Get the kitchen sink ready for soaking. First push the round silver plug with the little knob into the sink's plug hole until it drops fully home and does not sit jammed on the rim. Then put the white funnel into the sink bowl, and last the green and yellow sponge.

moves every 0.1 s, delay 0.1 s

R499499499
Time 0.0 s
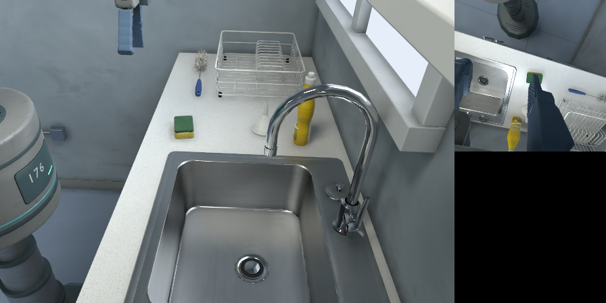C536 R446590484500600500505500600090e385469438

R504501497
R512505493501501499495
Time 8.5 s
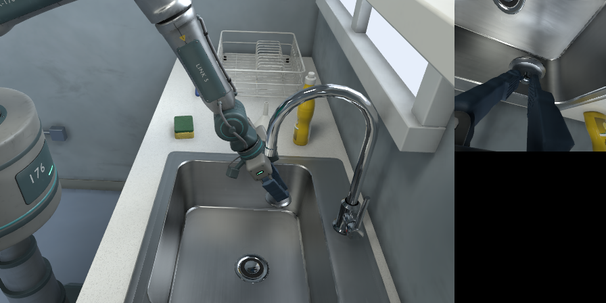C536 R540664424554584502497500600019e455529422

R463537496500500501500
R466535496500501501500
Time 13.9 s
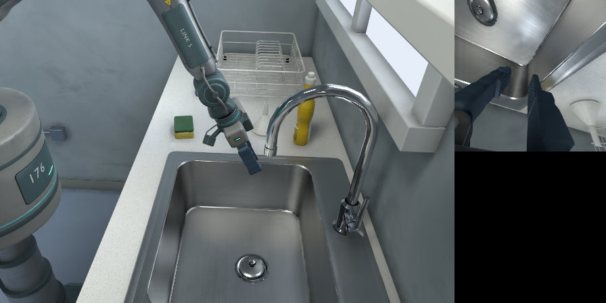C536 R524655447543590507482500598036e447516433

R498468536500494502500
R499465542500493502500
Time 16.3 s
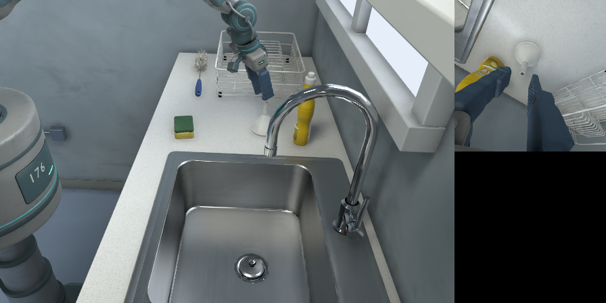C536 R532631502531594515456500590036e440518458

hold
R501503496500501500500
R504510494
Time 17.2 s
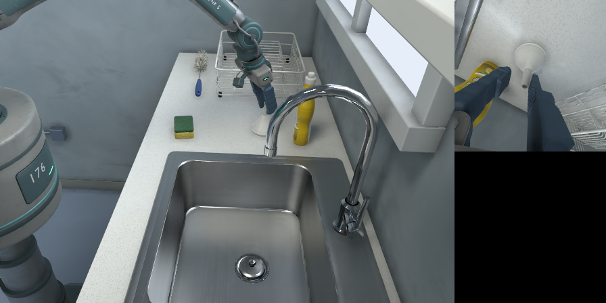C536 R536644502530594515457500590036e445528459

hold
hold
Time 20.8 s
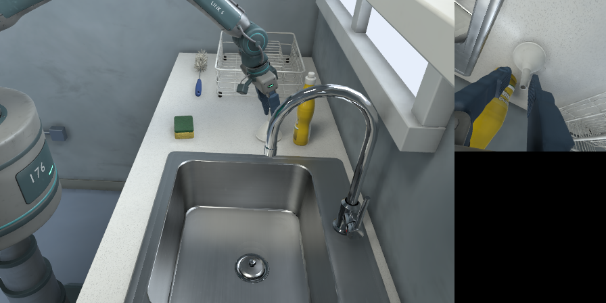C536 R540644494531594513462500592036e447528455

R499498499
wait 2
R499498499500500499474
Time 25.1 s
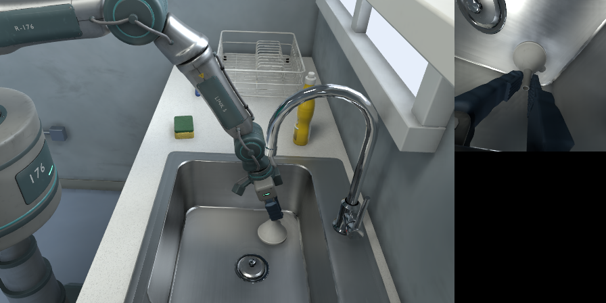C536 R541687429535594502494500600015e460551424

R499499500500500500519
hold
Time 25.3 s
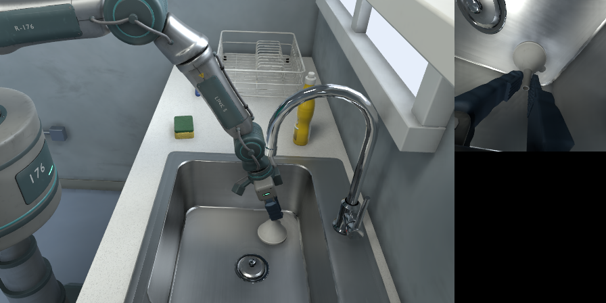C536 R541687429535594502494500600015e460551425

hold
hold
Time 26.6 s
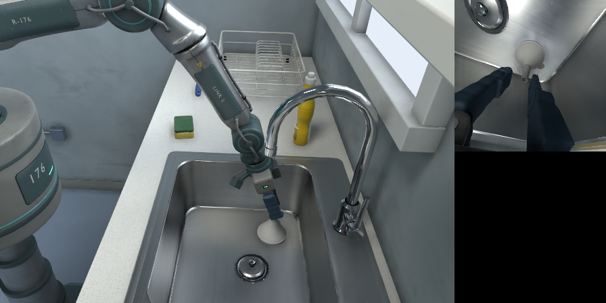C536 R539680430534594502493500600034e459543425

R469465518496487503508
R466472521495484504500
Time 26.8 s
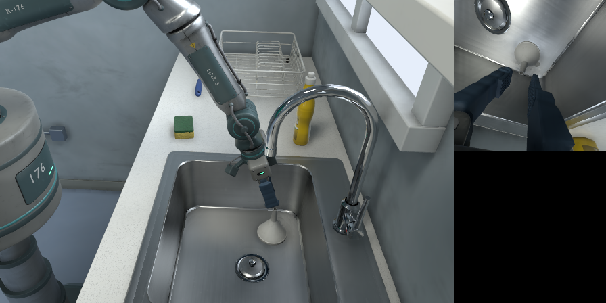C536 R534671433533594503487501599037e456533426

R466476521496483505504
R466480522496483505500
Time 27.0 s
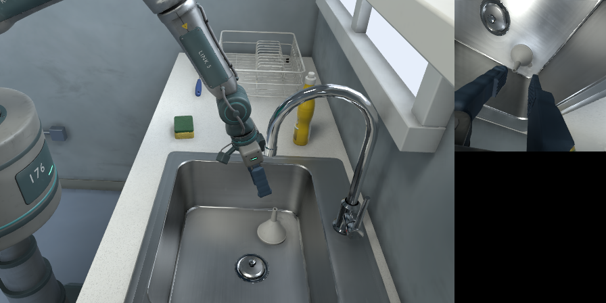C536 R527665437531595503476505597042e453525429

R467482522496482504504
R467485523496482504500
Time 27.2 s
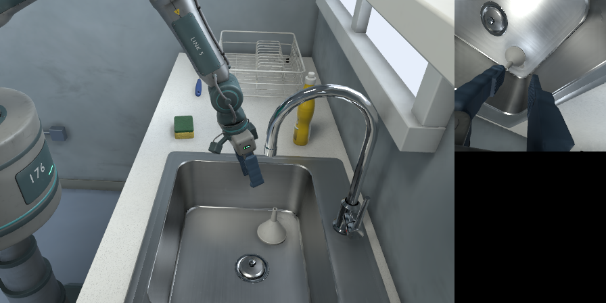C536 R520661442527596504464507593046e449520432

R468486523497482504503
R469488524497483504500
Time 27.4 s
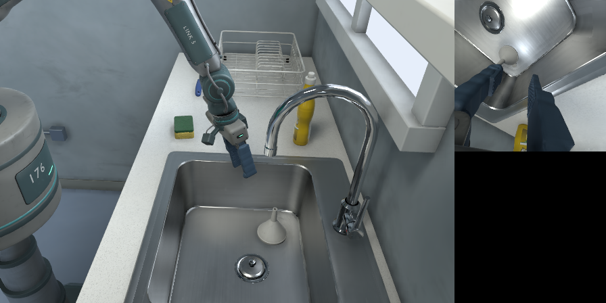C536 R513658447524597504452508587050e446515435

R469488524497483504503
R470489524497482504500
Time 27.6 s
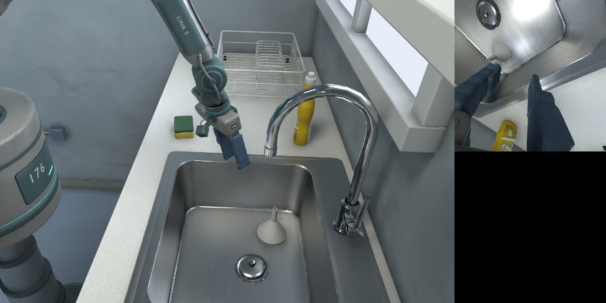C536 R507655452521598505441509580053e444512438

R471491524497482504504
R471492524497483504500
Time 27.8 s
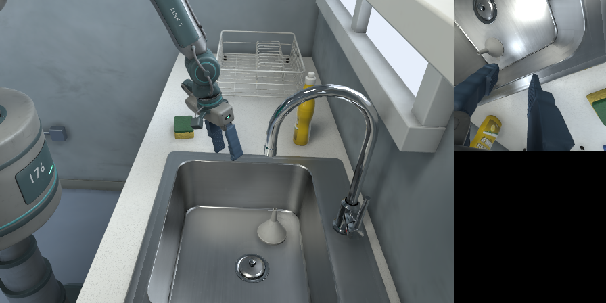C536 R501653458518598505430509571056e441509441

R471493524498483503503
R472494523498482503500
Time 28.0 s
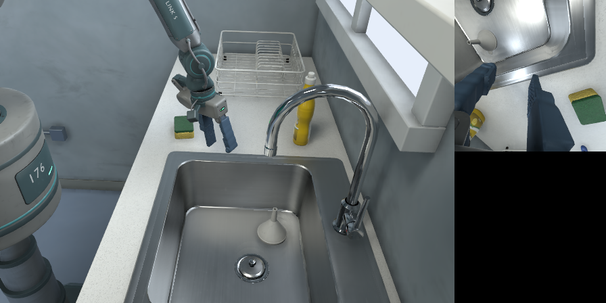C536 R495652463515599504422509561060e438507445

R473494523498482503503
R473495523498483503500
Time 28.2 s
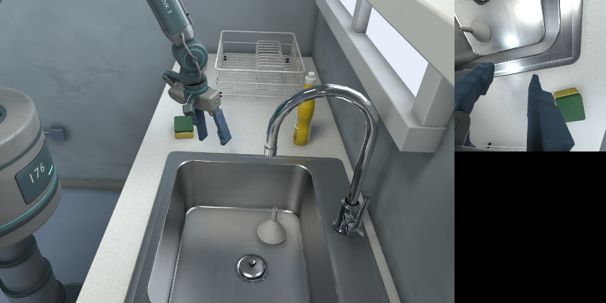C536 R489651468512599504414508550063e436505448

R473495524498483503503
R473496523498482503500
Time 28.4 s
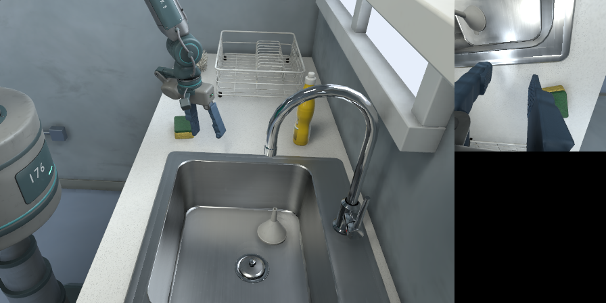C536 R483650474510599504408508539066e433503452

R474496523498482503503
R475497523498482503500
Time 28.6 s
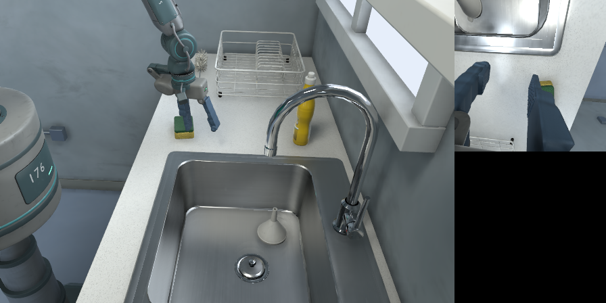C536 R478649479507600503404506526069e431502455

R475497523498483503503
R476497522498484503500
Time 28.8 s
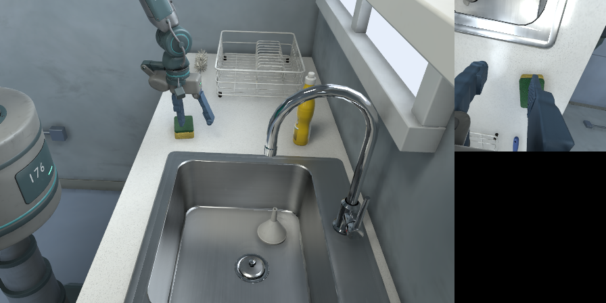C536 R473649484505600502401504513072e428502459

R478497520499485503500
R483497516499488502500
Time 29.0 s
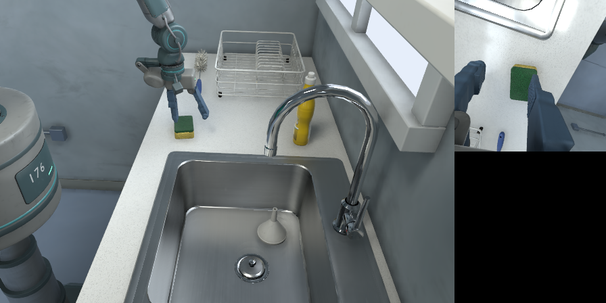C536 R468648489503600501400503501075e426502462

R488498510500491502500
R493498505500495501500
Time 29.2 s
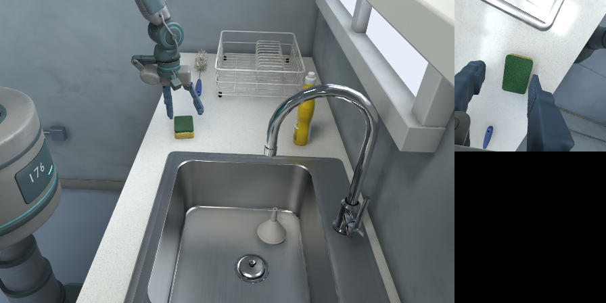C536 R464648493501600500400501491075e424502465

hold
hold
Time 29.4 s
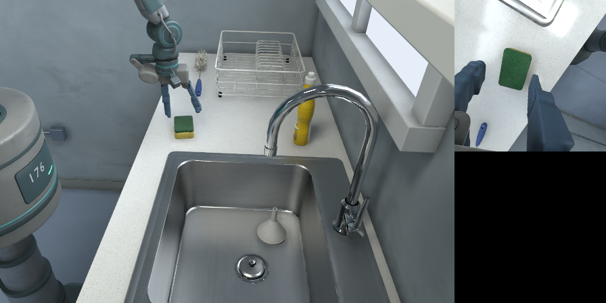C536 R463648495500600500401500487075e423502466

hold
R500506499
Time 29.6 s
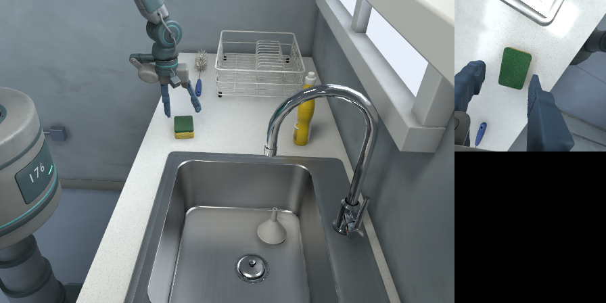C536 R463648495500600500401500487075e423502466

R502513500
R502520500
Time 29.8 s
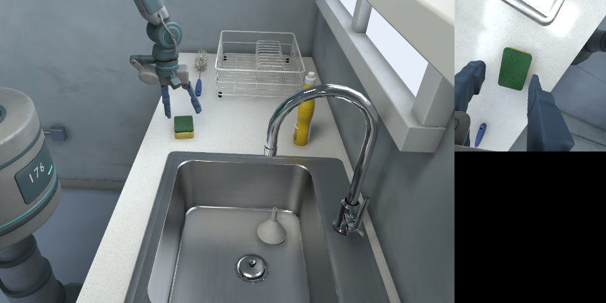C536 R463650495500600500401500487075e424502466

R501523499500499500500
R500521499
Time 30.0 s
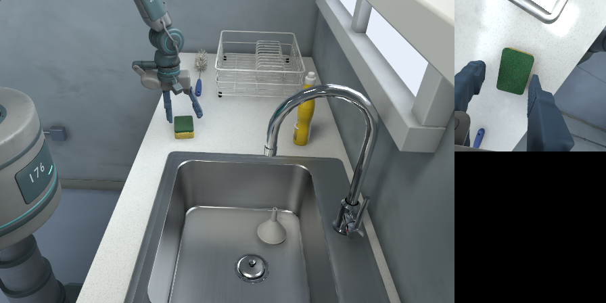C536 R464655495500600500401500486075e426506468

R499516499
R498508499
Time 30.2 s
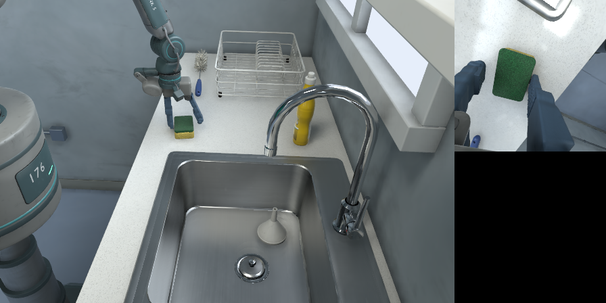C536 R464659495500600500401500486075e428510469

hold
hold
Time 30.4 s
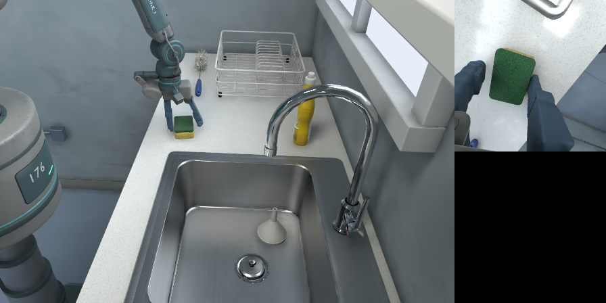C536 R464661495500600500401500486075e429511470

hold
R499499499500500500471
hold
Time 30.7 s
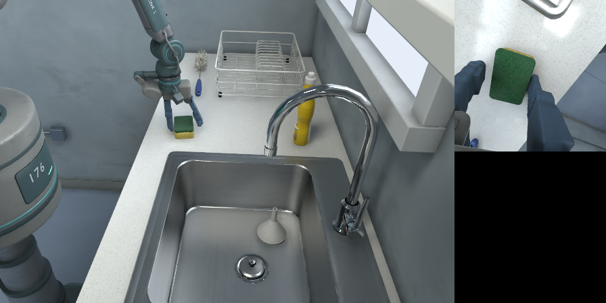C536 R464661495500600500401500486075e429511470

hold
R499498499
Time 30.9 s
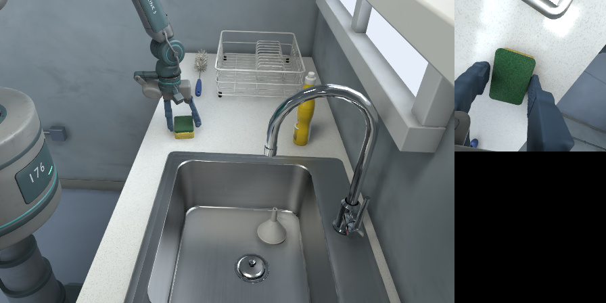C536 R464661495500600500401500486059e429512470

R499497499
R500489497500501500500
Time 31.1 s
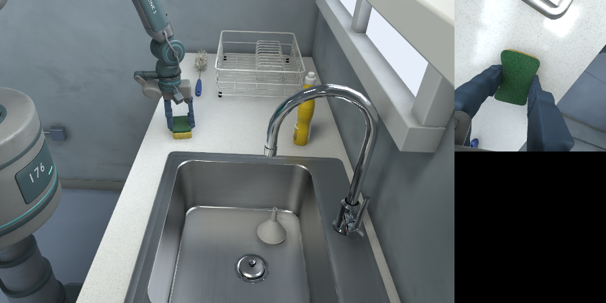C536 R464661495500600500401500486048e429511470

R502480494
R503475493500502500500
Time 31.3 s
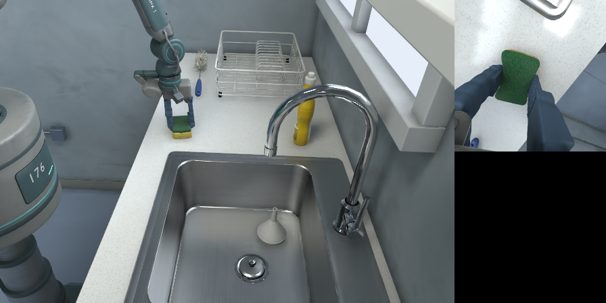C536 R464659495500600500401500486047e428510469

R503477493
R502485496
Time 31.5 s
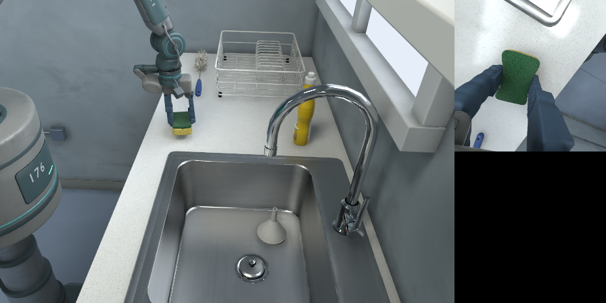C536 R465654493500600500401500487047e427506467

hold
hold
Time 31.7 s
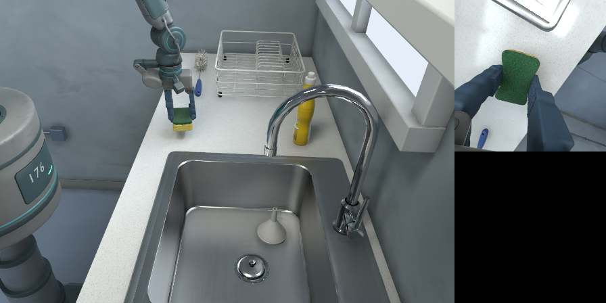C536 R465651492500600500401500488047e426504465

hold
R502498491501503500500
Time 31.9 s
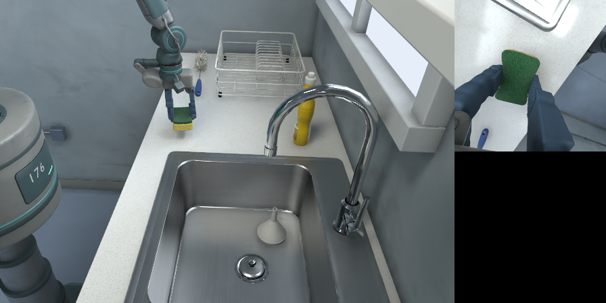C536 R465651493500600500401500488047e426504465

R506497481501507500500
R510497470500512500500
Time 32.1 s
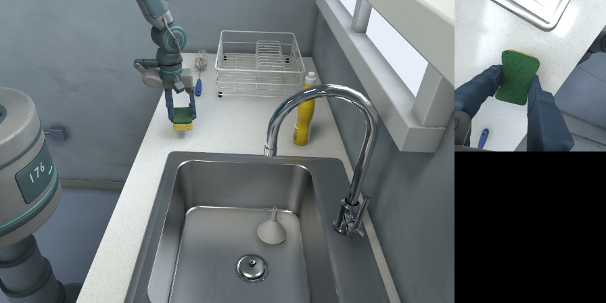C536 R466651492500600500401500490047e426504464

R513497462500515500500
R516497457500517500500
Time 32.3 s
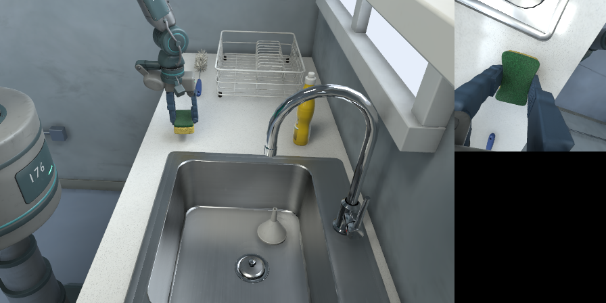C536 R468650486500600500400500498047e428503461

R517498455499518499500
R517500455499518499500
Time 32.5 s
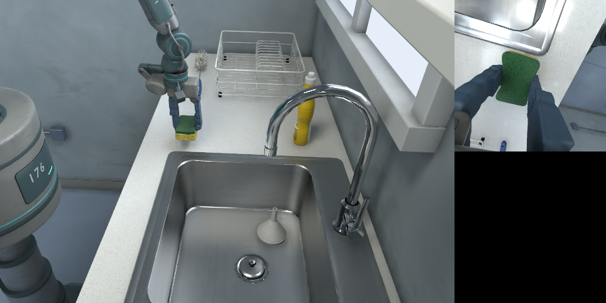C536 R471650477499600501401499510047e430502455

R518502456500518500500
R519504456500518500500
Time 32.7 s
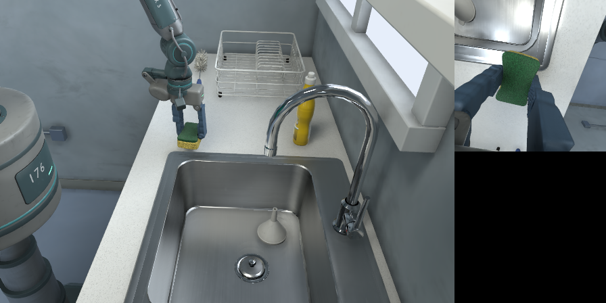C536 R475650467500600500403500523047e433502449

R519507457499518500500
R519513458499519500500
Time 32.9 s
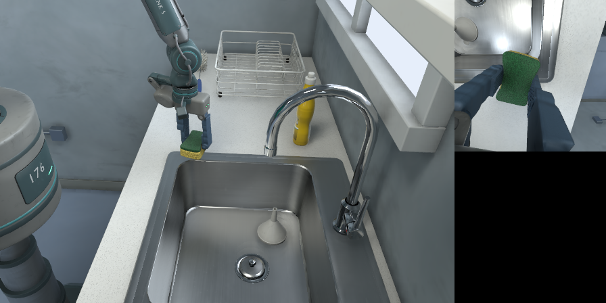C536 R479651458500600501407499536047e436503443

R521520460499518499500
R520530464499517499500
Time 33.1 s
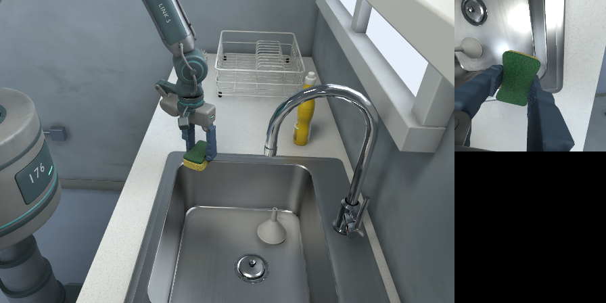C536 R484654449499600500413499549047e440506438

R518538469500515499500
R513544474500514499500
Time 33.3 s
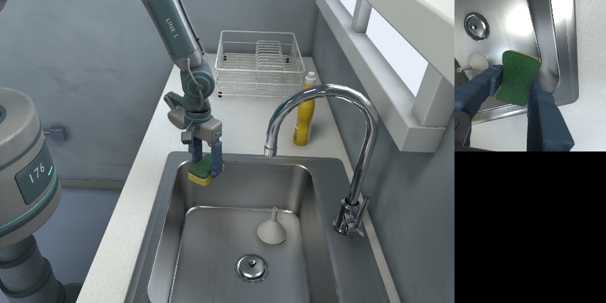C536 R488660441500600500420499560047e445512433

R509547477499514499500
R506549481499513499500
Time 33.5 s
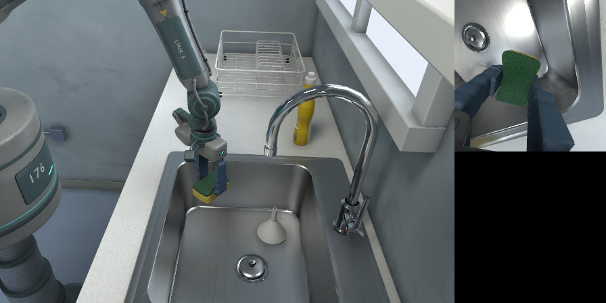C536 R491670435499600501427499568047e450520430

R503550484500511499500
R501549488500509499500
